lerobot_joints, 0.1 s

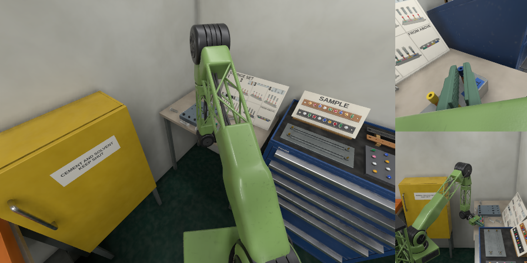R joints -9 53 134 -90 80 7, 658 -144 69, 14 -98 -18, -99 -14 0, 10. Torso joints 616. Base. Head -5 44. Camera 22 187 741, 72 -6 -69, -9 -100 0
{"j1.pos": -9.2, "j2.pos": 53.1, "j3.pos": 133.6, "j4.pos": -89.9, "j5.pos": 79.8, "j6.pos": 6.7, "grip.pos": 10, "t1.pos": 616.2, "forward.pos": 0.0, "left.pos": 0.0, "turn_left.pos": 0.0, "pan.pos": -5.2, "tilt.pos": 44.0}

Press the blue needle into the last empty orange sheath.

{"j1.pos": -9.1, "j2.pos": 53.8, "j3.pos": 133.4, "j4.pos": -90.0, "j5.pos": 79.7, "j6.pos": 7.2, "grip.pos": 0, "t1.pos": 616.2, "forward.pos": -0.1, "left.pos": 0.1, "turn_left.pos": 0.0, "pan.pos": -5.2, "tilt.pos": 44.0}
